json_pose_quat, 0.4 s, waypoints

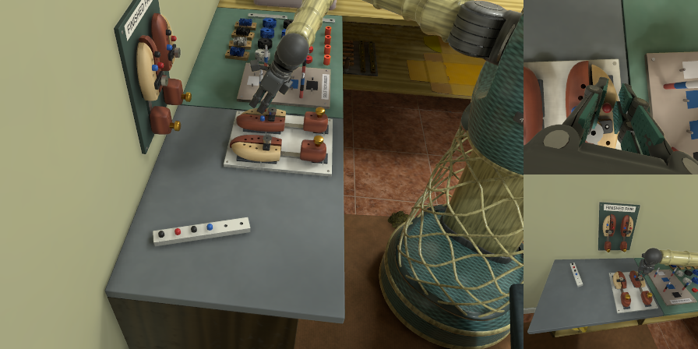R 444 -673 77, 10 -40 -91, -97 -26 1, 20. Base. Camera 1328 98 953, -53 -46 -71, -66 75 2
{"arm": {"position": [0.444, -0.673, 0.077], "rotation": [0.133, 0.775, -0.595, 0.165], "gripper": 0.020}, "base": [0.000, 0.000, 0.000]}

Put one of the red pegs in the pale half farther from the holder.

{"arm": {"position": [0.444, -0.673, 0.079], "rotation": [0.131, 0.775, -0.596, 0.165]}}
